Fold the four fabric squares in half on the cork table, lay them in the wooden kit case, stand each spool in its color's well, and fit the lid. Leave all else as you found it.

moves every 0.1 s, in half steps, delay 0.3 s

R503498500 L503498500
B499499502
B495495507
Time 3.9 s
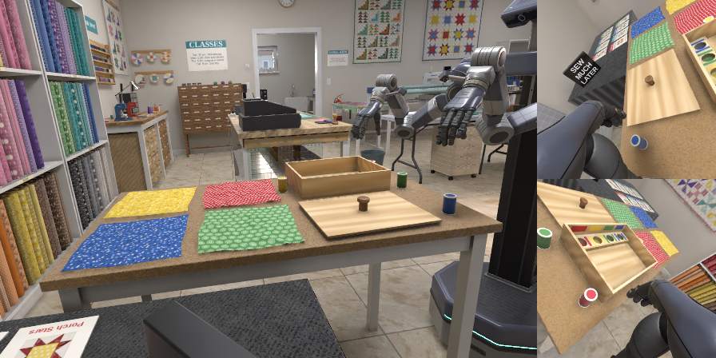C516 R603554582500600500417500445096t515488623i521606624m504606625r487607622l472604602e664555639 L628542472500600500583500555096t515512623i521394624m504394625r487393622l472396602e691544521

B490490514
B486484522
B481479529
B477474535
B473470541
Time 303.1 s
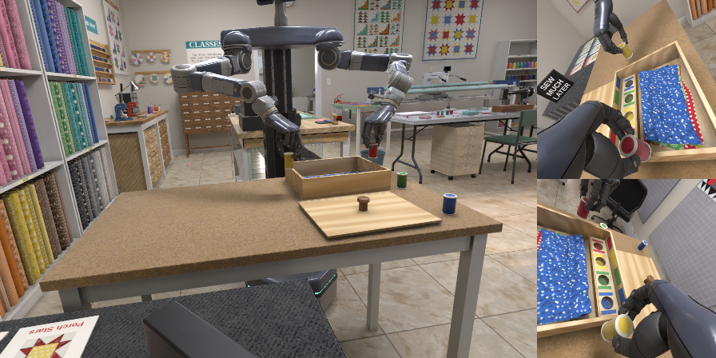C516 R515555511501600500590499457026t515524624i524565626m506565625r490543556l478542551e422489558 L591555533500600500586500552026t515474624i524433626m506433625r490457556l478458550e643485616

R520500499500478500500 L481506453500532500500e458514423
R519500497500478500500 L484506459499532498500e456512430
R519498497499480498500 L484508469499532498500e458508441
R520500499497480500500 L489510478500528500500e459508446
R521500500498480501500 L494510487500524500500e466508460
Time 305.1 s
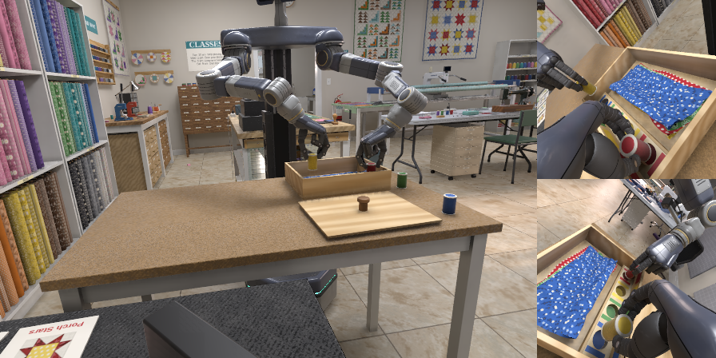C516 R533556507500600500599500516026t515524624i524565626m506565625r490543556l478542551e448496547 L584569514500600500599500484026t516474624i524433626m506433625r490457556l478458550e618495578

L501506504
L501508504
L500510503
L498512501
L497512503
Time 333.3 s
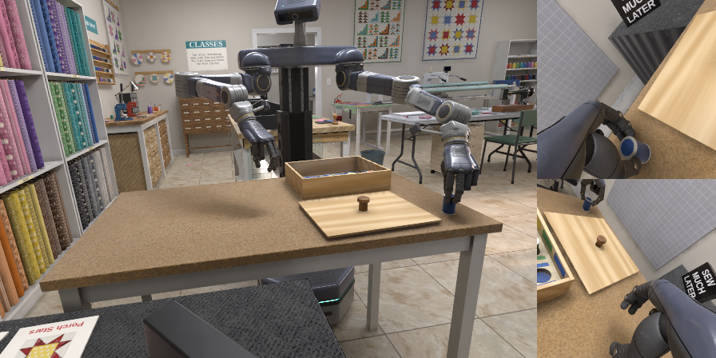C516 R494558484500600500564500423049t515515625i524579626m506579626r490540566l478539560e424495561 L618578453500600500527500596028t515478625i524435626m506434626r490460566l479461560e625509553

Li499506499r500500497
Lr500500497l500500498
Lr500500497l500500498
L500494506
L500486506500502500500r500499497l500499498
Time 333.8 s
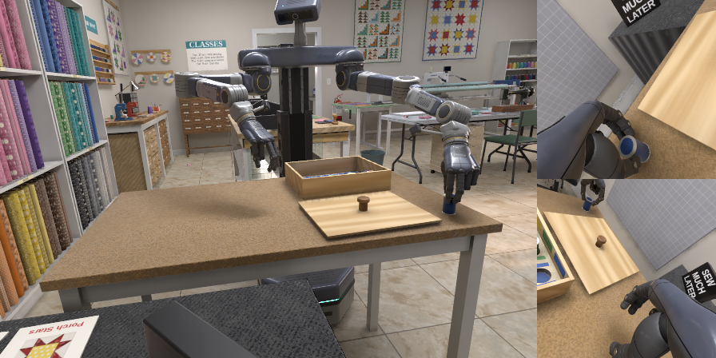C516 R494558484500600500564500423049t515515625i524579626m506579626r490540566l478539560e424495561 L619578453500600500527500596026t515475624i524434625m506433625r490460562l479460556e625510553

L501478504500504500500
L498476504500504500500
L497476505r499499499l500499498
L498476507500504500500
L500474506500504500500
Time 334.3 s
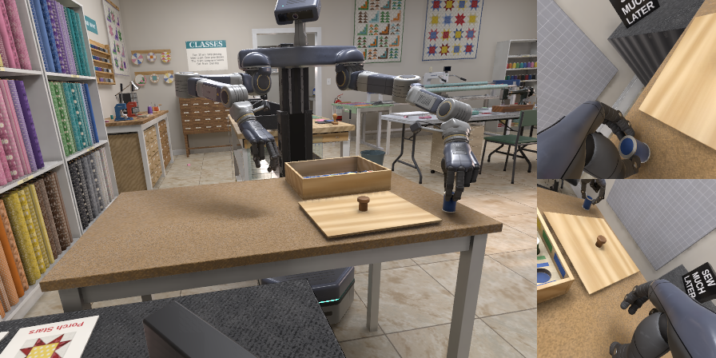C516 R494558484500600500564500423049t515515625i524579626m506579626r490540566l478539560e424495561 L619576453500600500529500596026t515475624i524435626m506433625r490459558l479459553e626508553

L497474505500504500500r500499499
L496474508500504500500
L495474510500506500500e504482502
L495476510500506500500
L492476509500508500500
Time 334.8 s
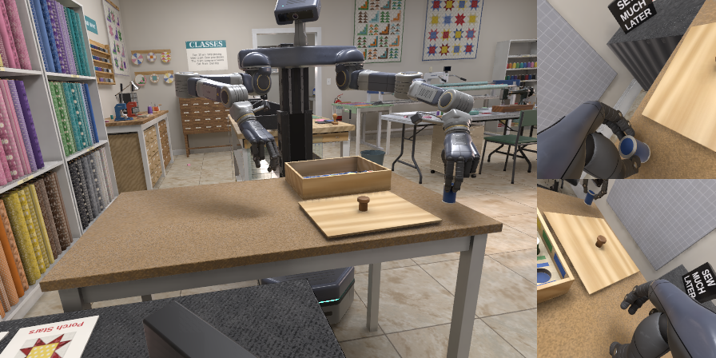C516 R494558484500600500564500423049t515515625i524579626m506579626r490540566l478539560e424495561 L618570453500600500532500595026t515475624i524435626m506433625r490458557l478458551e628505554

L489476515498512501500
L480476520498516501500
L472476529500518500500
L462476535500520500500
L454476542500520500500
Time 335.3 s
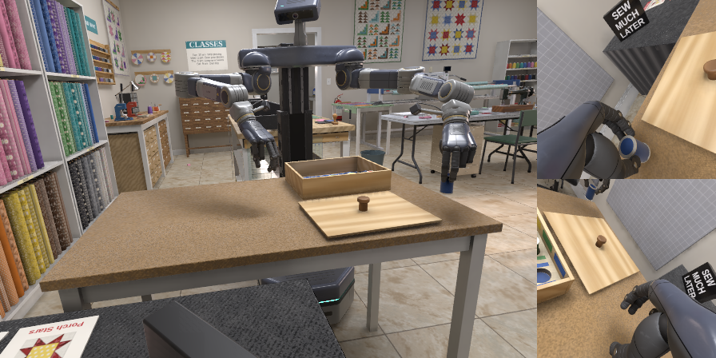C516 R494558484500600500564500423049t515515625i524579626m506579626r490540566l478539560e424495561 L616563455500600500539500592026t515475624i524435626m506433625r490458556l478458551e631501555

L445478547501520502500e521482516
L439480549501520502500e519480516
L438486550500522500500e514484514
L438488547500522500500
L437494546501522502500
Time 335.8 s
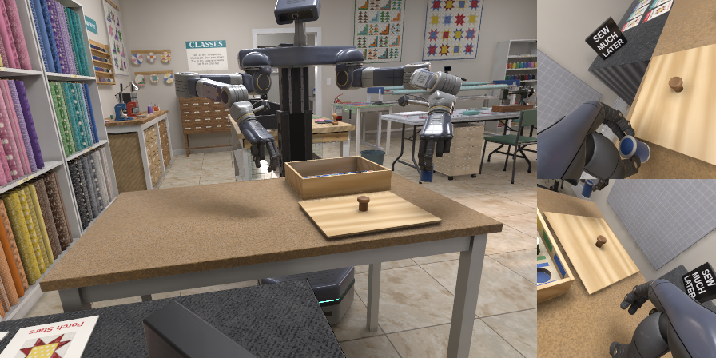C516 R494558484500600500564500423049t515515625i524579626m506579626r490540566l478539560e424495561 L605557464500600500555500584026t515475624i524435626m506433625r490458556l478458551e638497560

L435496544501522502500
L430498544500522500500
L422500547500522500500e491492492
L415500548500522500500e485488489
L415500548500520500500
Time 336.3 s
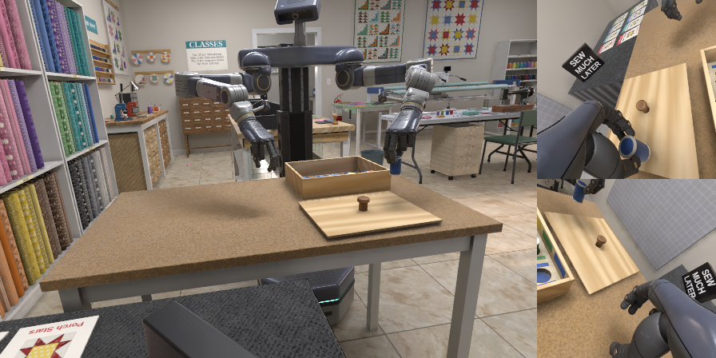C516 R494558484500600500564500423049t515515625i524579626m506579626r490540566l478539560e424495561 L587555477500600500571500570026t515475624i524435626m506433625r490458556l478458551e641494563

L412500548501520502500
L414498547501522502500
L417502544500522500500e468498475
L423502542500520500500e471498478
L430502538498520501500e468500477
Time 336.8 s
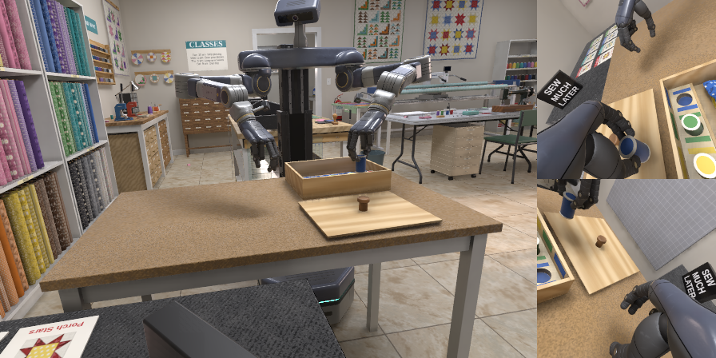C516 R494558484501600500564500423049t515515625i524579626m506579626r490540566l478539560e424496561 L567555488500600500583500556026t515475624i524435626m506433625r490458556l478458551e638492560

L436504533498520501500e470510481
R503498503 L447502527500520500500e468514480
L458500522501518502500e473514484
L470504517501518502500
L479504512498516501500
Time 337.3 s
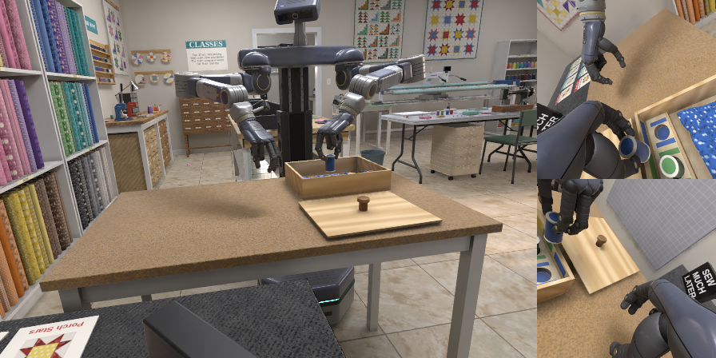C516 R494558484500600500564500423049t515515625i524579626m506579626r490540566l478539560e424495561 L544556500500600500593500537026t515475624i524435626m506433625r490458556l478458551e630492554

L486510512500510500500
L491512508500506500500
L492516506500504500500
L494520505500504500500
L494522505500504500500
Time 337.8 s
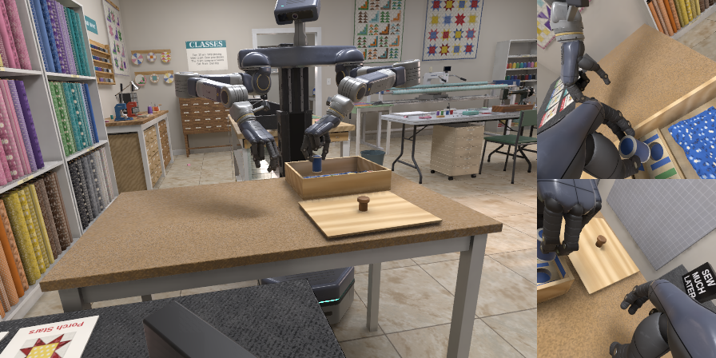C516 R494558484500600500564500423049t515515625i524579626m506579626r490540566l478539560e424495561 L536558504500600500597500523026t515475624i524435626m506433625r490458556l478458551e624496551

L497522505498504501500
L498522504498504501500
L500522503500504500500e493512498
L500520503500504500500
L500514503
